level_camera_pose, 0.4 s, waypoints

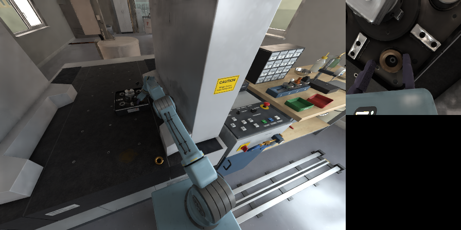R -253 567 783, -47 86 20, 38 -1 93, 58. Base. Camera 636, 0 70 72, 100 0 0
R437642446453586520538499593058 B500500500

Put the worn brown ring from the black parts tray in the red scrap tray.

R437642446454587518537500593038
